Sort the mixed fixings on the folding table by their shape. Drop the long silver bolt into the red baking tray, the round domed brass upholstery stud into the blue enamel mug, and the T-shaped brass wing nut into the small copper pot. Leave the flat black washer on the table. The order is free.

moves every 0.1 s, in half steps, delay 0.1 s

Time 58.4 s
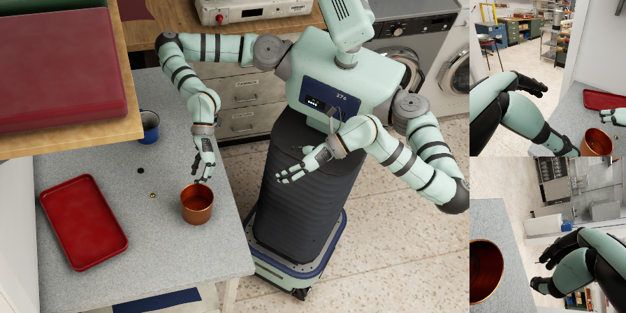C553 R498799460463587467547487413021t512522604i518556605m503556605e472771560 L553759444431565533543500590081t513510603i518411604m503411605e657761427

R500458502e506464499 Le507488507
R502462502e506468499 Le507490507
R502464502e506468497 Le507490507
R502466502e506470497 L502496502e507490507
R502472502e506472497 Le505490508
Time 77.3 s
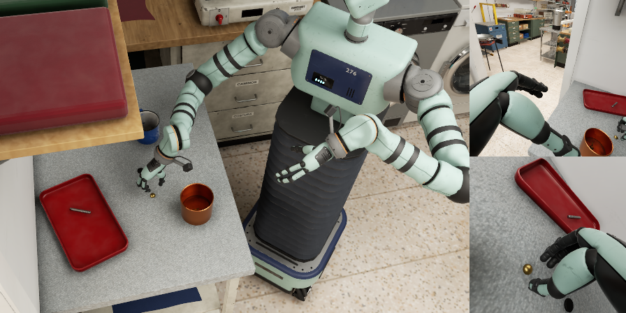C553 R465838474508600504411509455028t512519605i518560605m503560605e496805556 L554759444432565532543500590081t513510603i518411604m503411605e661755431

R497524494500490500500
R500520496500494500500
R502516500
R502512502
hold
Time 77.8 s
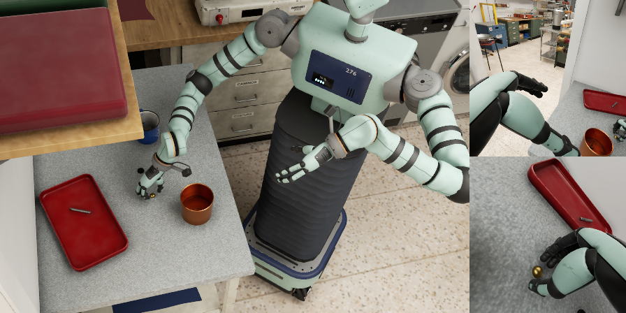C553 R464845473508600505414509449028t512519605i518560605m503560605e496805556 L553759444432565532543500590081t513510603i518411604m503411605e661755431

hold
hold
R511500505
R521500510500502500500
R532500517500508500500
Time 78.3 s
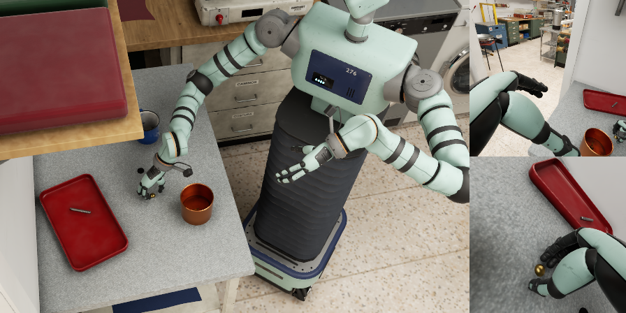C553 R465845473507600504414508449028t512519605i518560605m503560605e496806557 L553759444432565532543500590081t513510603i518411604m503411605e661755431

R542500522500512500500
R551500525500514500500
R555500527502518498500
R559500525502518498500
R561500524502516500500e533526505
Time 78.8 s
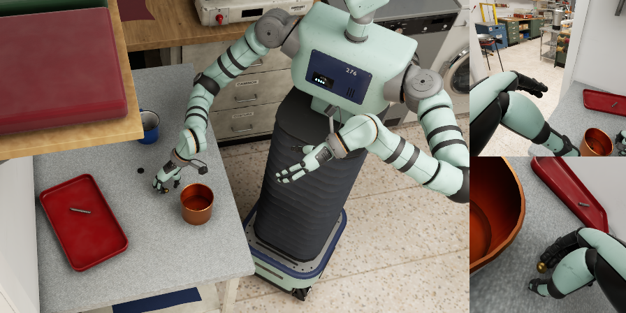C553 R477845479508600503408508461028t512519605i518560605m503560605e502812561 L554759444432565532543500590081t513510603i518411604m503411605e661755431

R560500520502514500500
R562500516502510498500i500499500
R563500512502506498500
R563500510502506500500
R563500510i501499500
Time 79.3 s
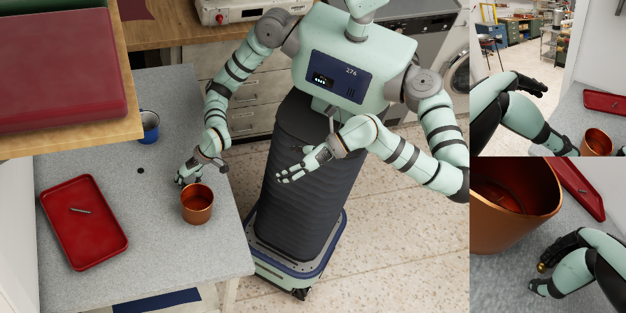C553 R494845483508600502405508470028t512519605i518560605m503560605e512819562 L554759444432565532543500590081t513510603i518411604m503411605e661755431

R563500510500504498500
R563500508e542520496
R561500508502502500500i500499500e542518494
R553500509502504500500e542516494
R543498508
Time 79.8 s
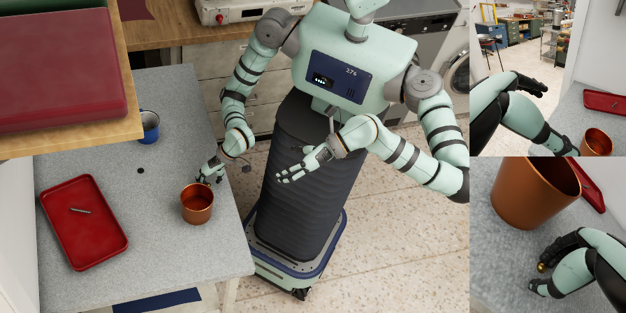C553 R510845485507600502404508473028t512519605i518559605m503560605e525825561 L554759444432565532543500590081t513510603i518411604m503411605e661755431

R526498504
Ri499500500
hold
hold
hold
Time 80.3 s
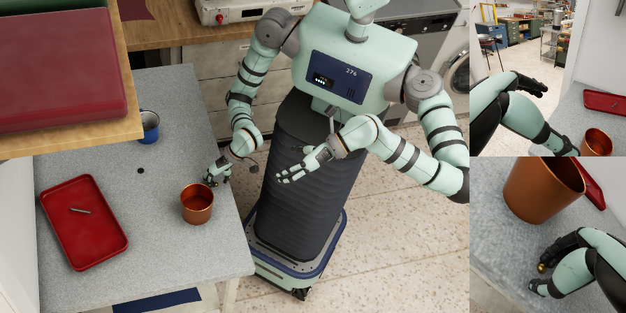C553 R515845486508600502404508474027t512519605i517558605m503560605e530827561 L554759444432565532543500590081t513510603i518411604m503411605e661755431

R500496504i500501500
R498480504499496506500
R495462507497490512500
R481452514495482513500
R466450523497476510500
R449452533498472504500e428472543
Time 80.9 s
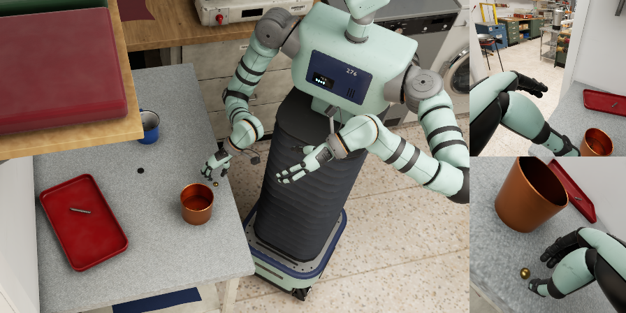C553 R511837488500600500407500464028t512519605i517559605m503560605e527826562 L554759444431565533543500590081t513510603i518411604m503411605e661755431

R433454540500468500500e411458559
R426454545500466500500e412446569
R424454545500466500500e419436576
R424454545500466498500e433432577
R426452545500464498500e453434575
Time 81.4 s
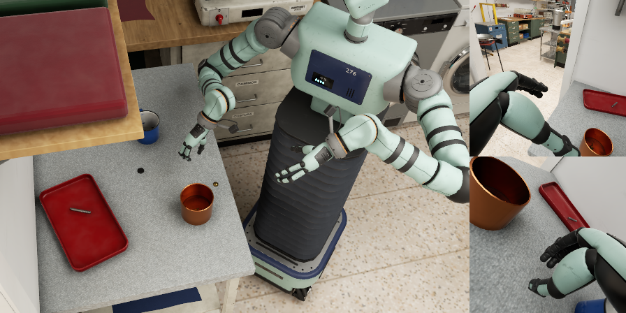C553 R492825499499600500423499437028t512519605i518559605m503560605e505814579 L553759444432565532543500590081t513510603i518411604m503411605e661755431

R430454549500464500500e473444571
R433458553496466500500e490456569
R441464558492468503500e509472570
R452470563488468505500e526486566
R458476566485470507500e540498561
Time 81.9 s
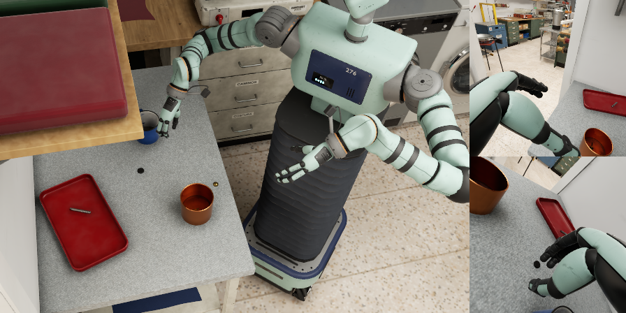C553 R473814513499600495448496415028t512519605i518559605m503560605e499800600 L553759444432565533543500590081t513510603i518411604m503411605e661755431

R460478570483470508500e543504552
R463480572483470508500e540506542
R462480570483472508500e533504531
R462480570484472505500e522500522
R464482568484470505500
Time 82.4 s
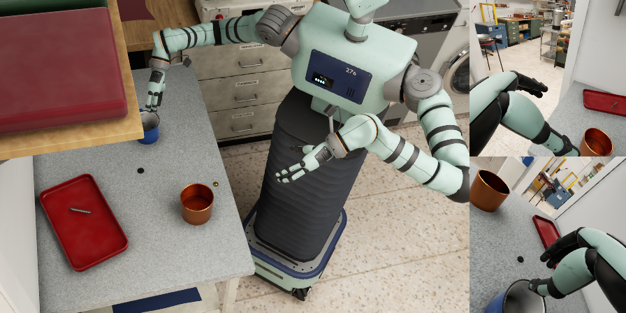C553 R462808532497597477475477406028t512519605i518559605m503560605e510800614 L553759444432565532543500590081t513510603i518411604m503411605e661755431

R469490559484474505500
R474502549486478505500
R483518530492484505500
R491534511496492502500
R498538500
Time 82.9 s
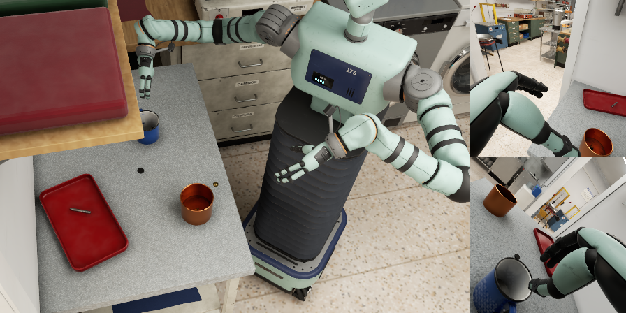C553 R454809544499594465496465406028t512519605i518559605m503560605e512800615 L553759444432565532543500590081t513510603i518411604m503411605e661755431

R504534496
R504520496
hold
hold
hold
R502512500
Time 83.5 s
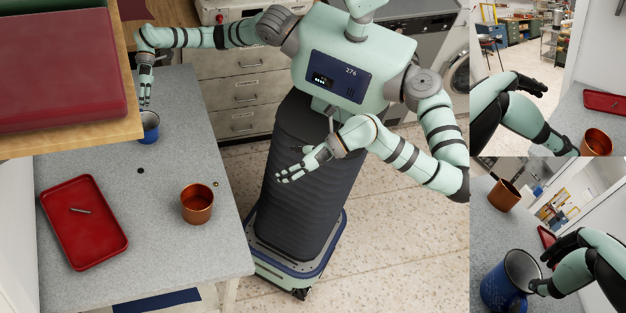C553 R454816544499594465496465407028t512519605i518559605m503560605e514804613 L553759444432565532543500590081t513510603i518411604m503411605e661755431

R502528500
R504536500
R504538500e512524481
R502538500
R502536500
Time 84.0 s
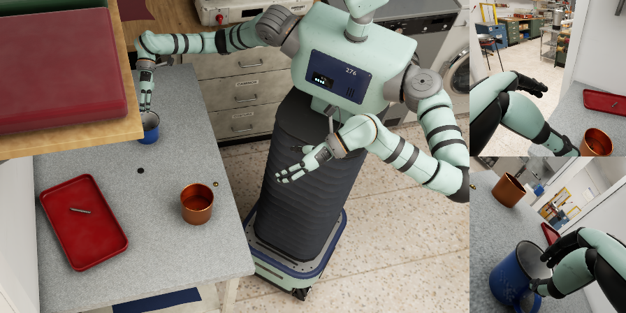C553 R454824543499594465496465407028t512519605i518559605m503560605e516808610 L553759444432565532543500590081t513510603i518411604m503411605e661755431

R502530500
R504522500
R504510502
hold
hold
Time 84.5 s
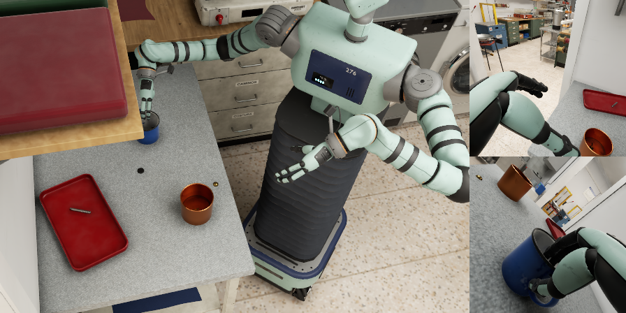C553 R454832543499594465496465407028t512519605i518559605m503560605e518811608 L553759444432565532543500590081t513510603i518411604m503411605e661755431

hold
Rt500506500i500495500m500495500
hold
Ri500495500m500495500
Rt500505500i500495500m500495500
Rt500505500i500495500m500495500
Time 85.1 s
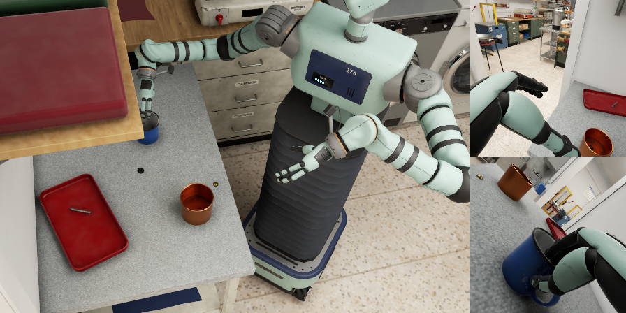C553 R454832543499594465496465406017t513525605i517554605m503555605e518811608 L553759444432565532543500590081t513510603i518411604m503411605e661755431

Rt500505500i500495500m500495500
Rt500505500i500495500m500495500
Rt500505500i500495500m500495500
R502498500t500505500i500494500m501500500
Rt500505500i500494500
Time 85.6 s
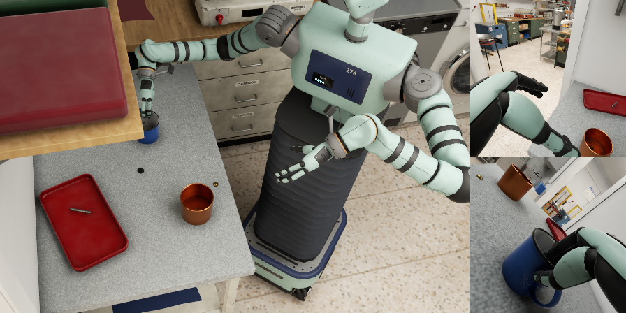C553 R454832543499594465496465406004t513531605i518547606m503548606e518811608 L553759444432565532543500590081t513510603i518411604m503411605e661755431

R502496502500498500500t501508497i500495498m500496498
Rt502522489i499485492m500491496
Rt505534479i498478486m500486493
Rt506536477i498477486m501486493
Rm502485493
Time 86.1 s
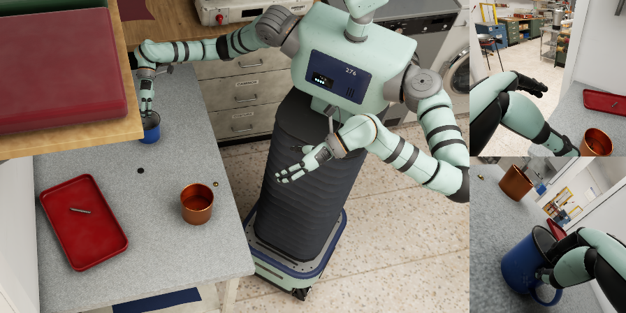C553 R453832543499594465497465406000t513535604i518545605m501548605e518811608 L553759444432565532543500590081t513510603i518411604m503411605e661755431

Rt505534478m503486493
hold
Ri499476486
hold
hold
R504480500
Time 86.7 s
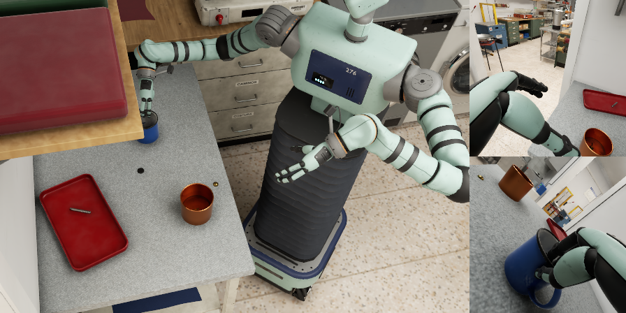C553 R454832543499594465497465406000t514535604i517545605m501546605e518811608 L553759444432565532543500590081t513510603i518411604m503411605e661755431

R504466500
R502462502
R502464502t503533479
R502476502
hold
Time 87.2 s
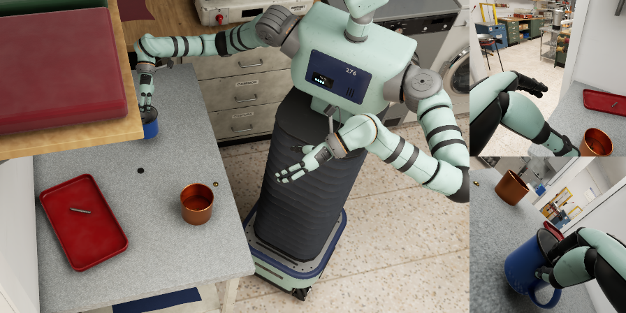C553 R454825543499594465497465406000t514535604i517545605m501546605e516808610 L553759444432565532543500590081t513510603i518411604m503411605e661755431

R504494500
hold
R506496499t503533479m504486492 Lt500498501i500502501m500503500
R525494488498498500500 Lt500492501i500508501m500508500
R548490475498496500500 Lt500489501i500511501m500512500
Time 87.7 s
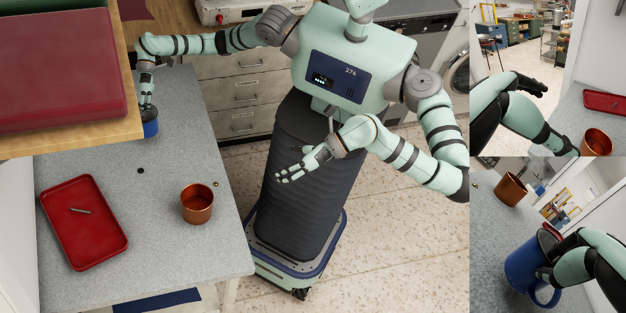C553 R454825543499594465497465406000t513535604i517545605m501546605e516808610 L553759444432565532543500590081t513510603i518411604m503411605e661755431

R565488468500494502500e528516501 Lt500488500i500512500m500512500
R573488463500492500500e530518499 Lt500488500i500511500m500512500
R577488461498492500500e528514499 Lt500488500i500511500m500512500
R578490458498492500500e528514499 L500500502498500500500t500486500i500512500m500512500
R580490458500492498500t502533479e524514498 L487512509488500501500t500488500i500511500m500512500
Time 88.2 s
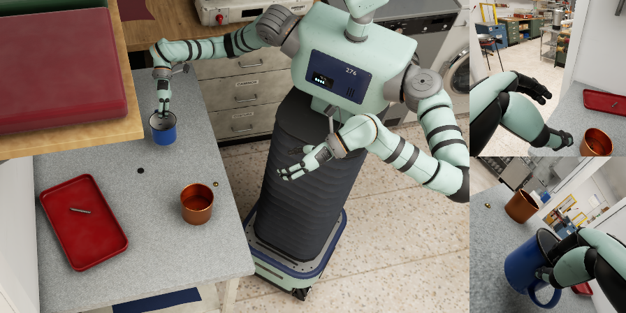C553 R471823534500594465502465406000t513535604i517545605m501546605e524812611 L553759444432565532543500590052t513493605i518429606m503429605e661755431

R578492458500490498500e522514496 L472524519478500502500t500495500i500502500m500501500
R578494458498490500500e521514492 L460532526470502503500t501483497i500510498m500505499
R579496460498490500500e521514488 L454538528466502503500t500498500i500503500m500503500
R579496460500488498500e519516486 L453540531464502503500t500492498i500508499m500506499
R580496458500488498500e516516480 L453542533464502501500t499505501i500498501m500501500
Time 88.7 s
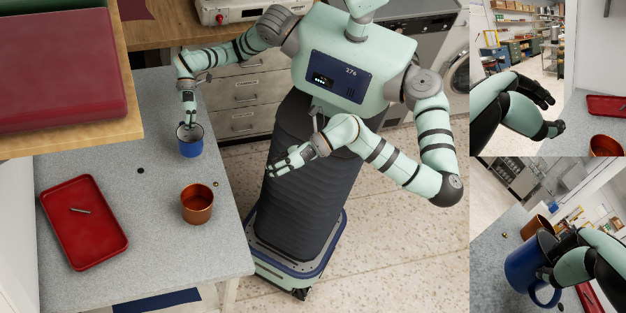C553 R492822522503594465510465407000t513535604i517545605m501546605e530816610 L544767449431570519544520587023t513476604i518442605m504439605e650762431

R580496458498490500500e518518478 L455544532466504499500
R579498460498490500500e518518476 L459548532470506497500
R579498460500488500500t501533479m503485491e517518472 L465552531477510492500i500499500
R577498461500488498500e519518468 L471554535482516484500
R571502467500492498500e525518471 L477558536490518477500
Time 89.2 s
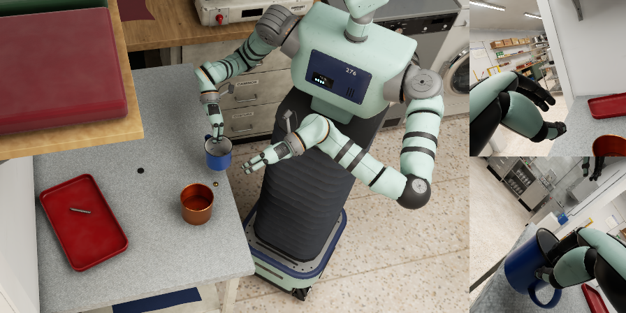C553 R514822510506594466519465408000t513535604i517545605m502546605e536821603 L531781457434575501550544575027t512480604i518440606m503440605e635771435

R566508474498494500500m501486492 L479560534493520472500
R557514483498496500500 L479560536493522471500
R547520490 L479558536493522471500
R536528497500498500500t502532480m499487493 L481560536495522470500
R528534499e529498511 L479560536495522470500e453484516
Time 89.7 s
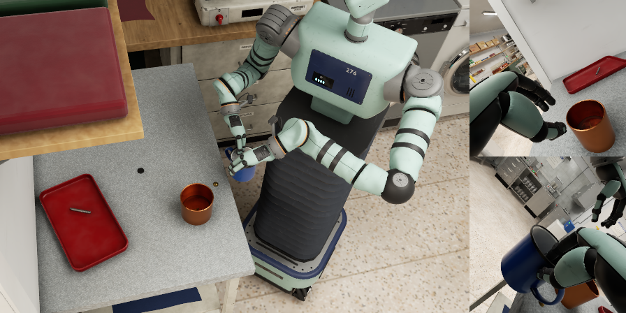C553 R531826503508593465523464409000t510535603i517544605m506547606e546825598 L525799466456590504573533559028t512480604i518441605m503440605e625769438

R518542498e516494519 L479560536495520470500e448484521
R510550499t512528483i499481488m496486492 L479560538495520470500
R504554502t517525485i499489493m496487493 L477560538495522470500
R500556502e507494511 L479562536493522471500
R500554500e489492515 L481560534493520472500
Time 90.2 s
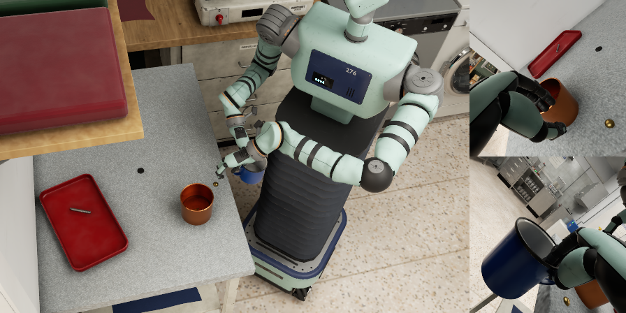C553 R535840503509593466524465410000t496543598i517532599m504546605e553824602 L519818477485599506591512541028t512480604i518441605m503440605e611767445

R498550500 L483558532496518474500
R494540501t521526484i499489492m502487493 L486552525496514480500
R492530499 L494540517497508488500
R492518497 L499522508499504494500
R488510497
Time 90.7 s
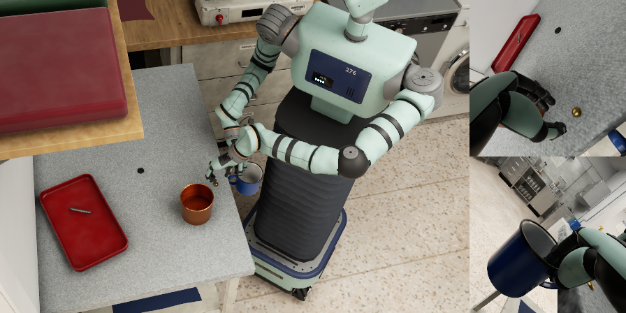C553 R534853503509593465524464410000t495542598i517532600m502546605e552823604 L515834484507600502596493527028t512480604i518441605m503440605e599770455

R488504497
hold
L498498498
Ri499492495
hold
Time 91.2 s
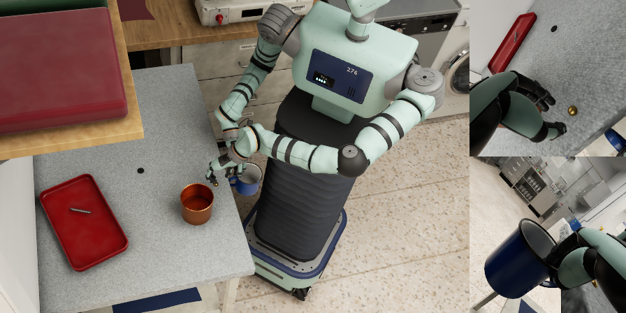C553 R533855503509593465525464410000t495542598i517531599m503545605e551823604 L516835484508600502596492526028t512480604i518441605m503440605e599770456

hold
L498498498
L496498496
hold
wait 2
R500498498 L501476494
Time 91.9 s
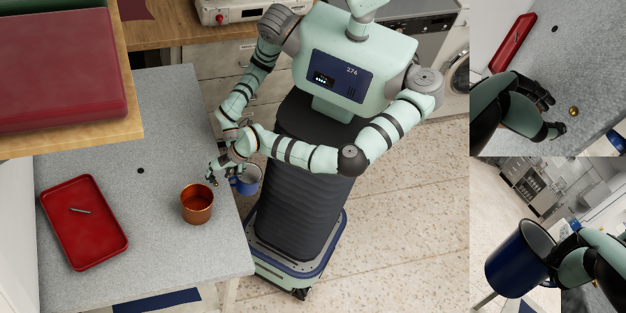C553 R533855503509593465525464410000t495542598i517531599m503545605e551823604 L515835484508600502596492526028t512480604i518441605m503440605e598770456

R508498501t523527485i499491494 L503452488500500502500
R514492503 L506438479499500508500
R520484504 L513428469499500514500
R522470502e516500499 L524426458500500520500
R518460498t523527484i499489492 L529426449500500526500
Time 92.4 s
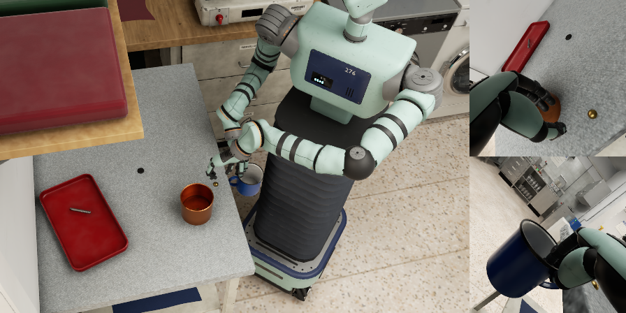C553 R535854503509593466524464410000t495542598i517532600m502545605e554822604 L516822479502600502596498526028t512480604i518441605m503440605e603764450

R512454495 L527434449500500526500e562482454
R505448491 L522448456500500522500
R501446492 L512468475499500514500
R501446492 L503488494
R503446494e484506481
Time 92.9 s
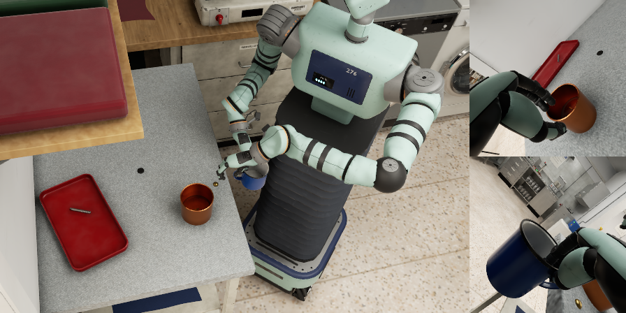C553 R538841501508594466524465409000t495542598i517532600m502545605e552824603 L521807467481598501595518526028t512480604i518441605m503440605e618760439

R501448494e484506479
R496452496500504498500
R486458499500506498500
R471468507500510500500
R457476512500514500500
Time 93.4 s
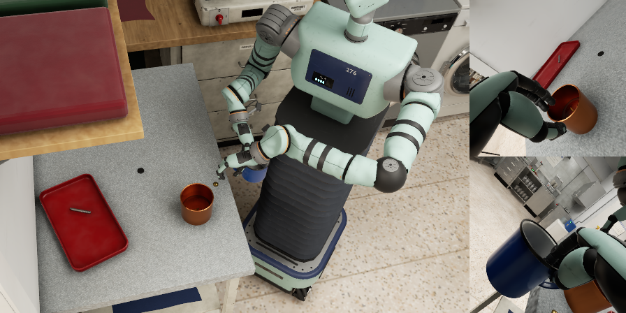C553 R536829500509594466521465409000t495542598i517532600m502545605e546825598 L521807467481598501595518526028t512480604i518441605m503440605e618760439

R449482517498518500500e493498507
R446488519498522502500e503498508
R444494519500526502500e509498505
R442496520500530500500e514500503
R444500519500532500500t524528484i499489492e522502500
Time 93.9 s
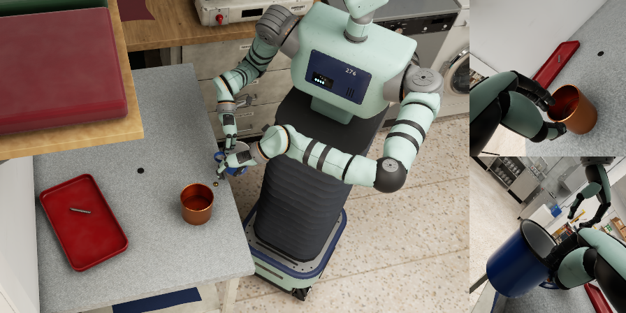C553 R521825504502593465504464407000t495542598i517532600m502545605e544824600 L521807467481598501595518526028t512480604i518441605m503440605e618760439

R443502517500534502500
R443502517500534502500
R446502519500534500500e510502497
R451502517500530500500e498498504
R461500514500524502500e498500500
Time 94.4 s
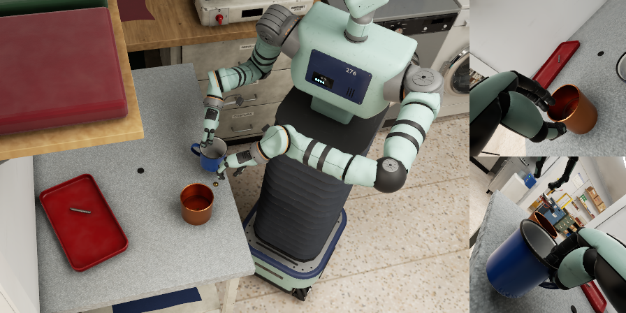C553 R504826509491594466475465410000t495542598i517532600m502545605e548824600 L521807467481598501595518526028t512480604i518441605m503440605e618760439

R479500508500514502500e504502496
R496498502e504502496
Re502500498
hold
hold
